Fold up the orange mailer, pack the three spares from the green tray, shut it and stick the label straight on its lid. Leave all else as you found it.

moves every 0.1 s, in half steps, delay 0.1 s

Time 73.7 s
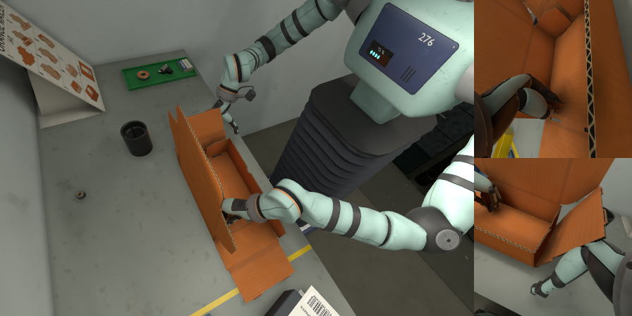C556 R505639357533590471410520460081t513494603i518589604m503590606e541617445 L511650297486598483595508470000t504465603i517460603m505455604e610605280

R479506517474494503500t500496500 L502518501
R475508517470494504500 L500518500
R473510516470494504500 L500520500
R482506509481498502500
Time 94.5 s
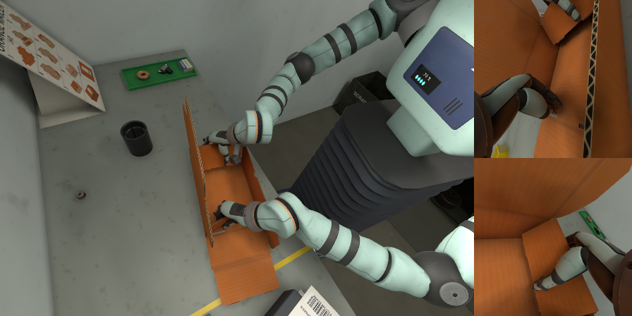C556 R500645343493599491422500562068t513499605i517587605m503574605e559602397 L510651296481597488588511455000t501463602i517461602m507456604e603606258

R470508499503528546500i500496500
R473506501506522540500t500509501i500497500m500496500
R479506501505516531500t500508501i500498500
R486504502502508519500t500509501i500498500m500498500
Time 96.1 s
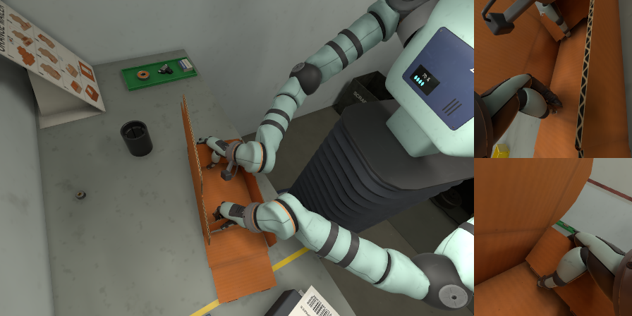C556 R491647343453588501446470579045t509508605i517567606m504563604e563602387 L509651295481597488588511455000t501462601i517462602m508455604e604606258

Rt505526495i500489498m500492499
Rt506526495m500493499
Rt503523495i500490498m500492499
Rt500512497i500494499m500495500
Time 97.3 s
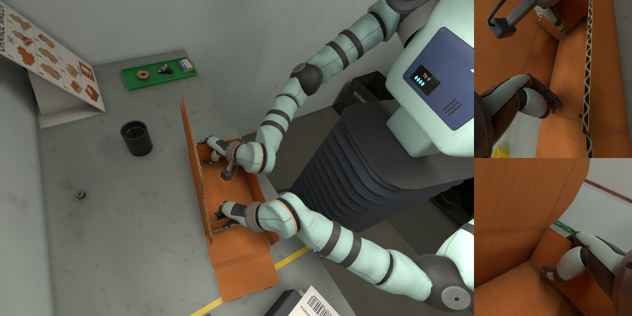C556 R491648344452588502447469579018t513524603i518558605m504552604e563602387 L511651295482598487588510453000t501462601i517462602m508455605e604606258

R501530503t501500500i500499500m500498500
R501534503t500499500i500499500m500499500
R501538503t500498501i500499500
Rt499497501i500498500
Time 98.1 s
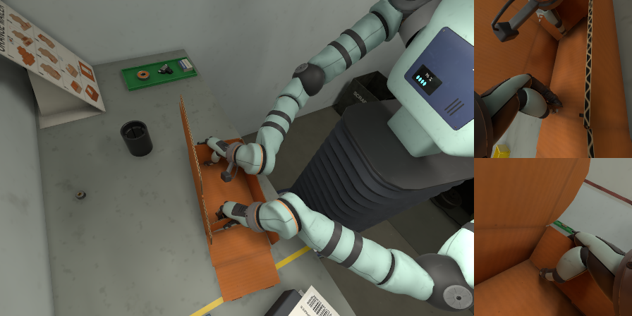C556 R492648343453588504447468578026t513520604i518564605m503554605e563602385 L511651295482598487588510453000t501462601i517462602m508455605e604606258

Rt500502500i500495500m500498499
Rt500507499i499492500m500496499
Rt500509498i499490499m500496498
Rt500507498i499491499
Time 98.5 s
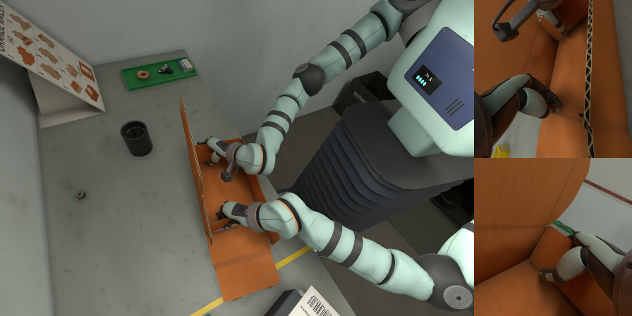C556 R492648343453588504447468578027t513520604i518565605m503554606e563602385 L511651295482598487588510453000t501462601i517462602m508455605e604606258

R499536502t500502499i500494499m500498499
Rt500498500i500496500
Rt499497501i500497501m500499500
Ri500497501
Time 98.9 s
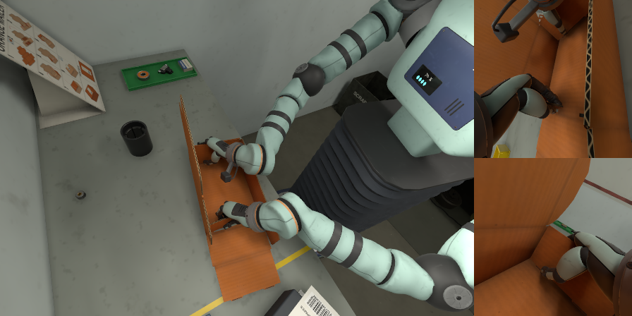C556 R492648343453588504447468578022t514524603i517563605m503553605e563602385 L511651295482598487588510454000t501462601i517462602m508455605e604606258

Rt500502500i500494500m500497499
Rt501516495i500484497m501493497
Rt503530487i499474492m501488494
Rt504535481i499471489m501485493
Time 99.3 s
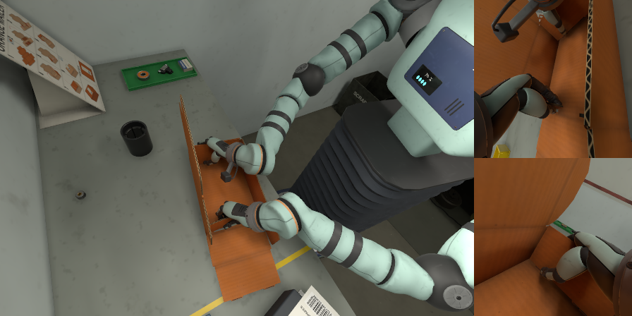C556 R492648343453588504447468578020t514525603i518563605m503553605e563602385 L511651295482598487588510454000t501462601i517462602m508455605e604606258

Rt503526485i500476491
Rt502519489
Rm500488494
Rt501519488
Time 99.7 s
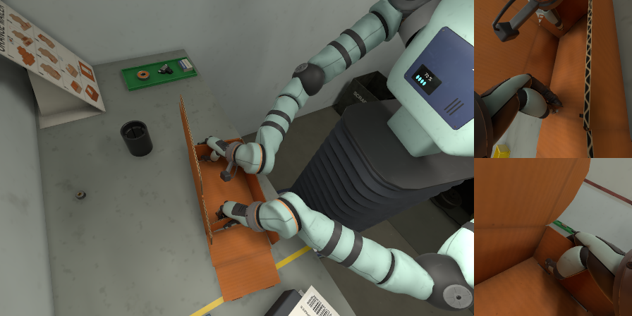C556 R492648344453588504447469579002t517538599i520555604m504550604e563602385 L511651295482598487588510454000t501462601i517462602m508455605e604606258

Rt500520487
hold
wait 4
Rt500511494i497488496m501494497
Rt500501500i500499500m500499500
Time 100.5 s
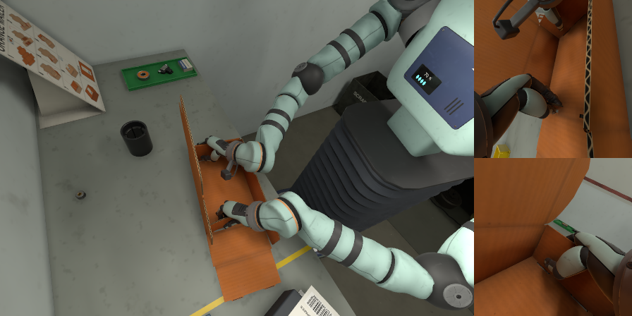C556 R492649344454589502446470579001t518538599i521555604m503549604e563602386 L511651295482598487588510454000t501462601i517462602m508455605e604606258

R500534496t500499500i501501500m500501500
Rt500499500
R500534496
hold
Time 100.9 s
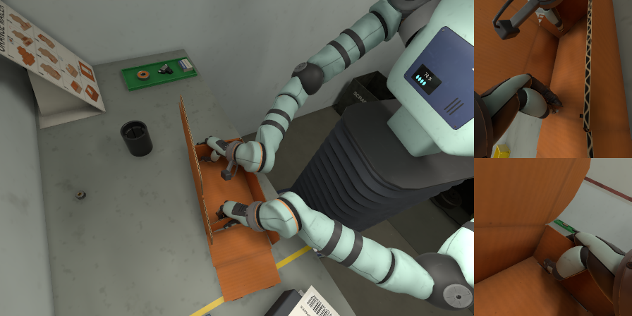C556 R492649344454589502446470578006t518536599i521558604m503551604e563602386 L511651295482598487588510454000t501462601i517462602m508455605e604606258

Rt499496501i499499500m500502500
hold
Rt497493503i497501501m500502501
Rt496498502i497498500m500499500
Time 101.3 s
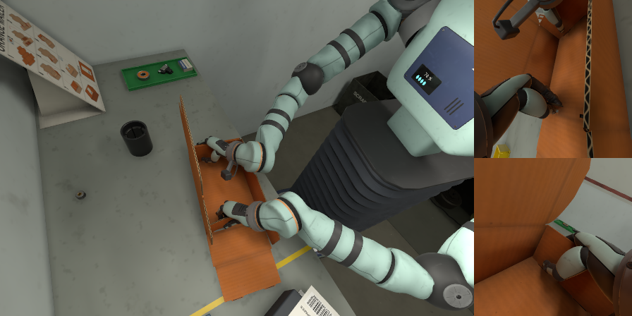C556 R492649344454589502445470578009t517533600i521559604m503552604e563602386 L511651295482598487588510454000t501462601i517462602m508455605e604606258

Rt497508499i497491499m501495499
Rt500518494i498486497m501493498
Rt500514495i499489497
Rt500506498i500493498m500496499
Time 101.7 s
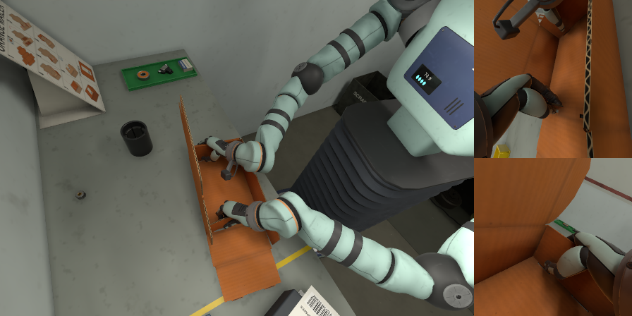C556 R492649344454589502445470578005t514536601i517556604m504550604e563602386 L511651295482598487588510454000t501462601i517462602m508455605e604606258

Rt499501500i500497499m500498499
Rt499498501i500499500m500499500
Rt499496501i500500501
Rt499495501i500500501m499500500
Rt499495501i500501500
Rt499496501
Rt500501500i500498499
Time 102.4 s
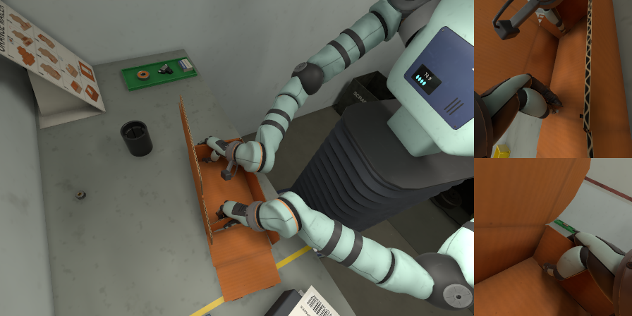C556 R492649344454589502445470578012t514530603i517559605m503551605e563602386 L511651295482598487588510454000t501462601i517462602m508455605e604606258

Rt501515495i500488497m501494498
R501536498t503529485i500479493m501489495
Rt505533479i499475490m501487493
hold
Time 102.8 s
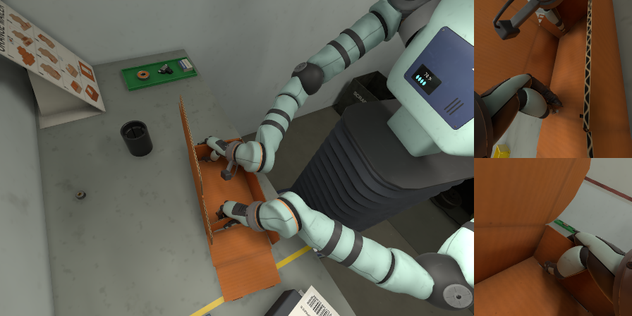C556 R492649344454589502445470578004t514536601i518555604m503550604e563602386 L511651295482598487588510454000t501462601i517462602m508455605e604606258

Rt503529481i497476490m501487494
Ri494477490
Rt502529480
Ri497477490
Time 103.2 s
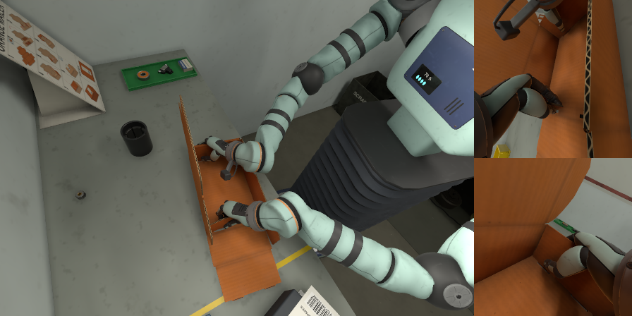C556 R492649344454589502446470578002t516537601i520555604m504549604e563602386 L511651295482598487588510454000t501462601i517462602m508455605e604606258

hold
hold
hold
Lt516465476i499518488
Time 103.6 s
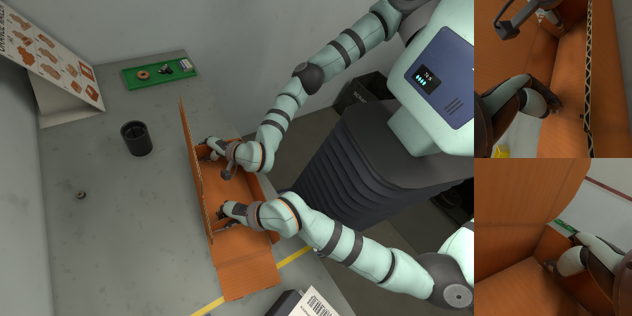C556 R492649344454589502445470578001t516537601i515553604m505549604e563602386 L511651295482598487588510454000t501462601i517462602m508455605e604606258

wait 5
Rt501516492i502488496m500494497
Rt500501500i500499500m500499500
Rt500499500i499501500m500501500
Rt500499500i499501500m500501500
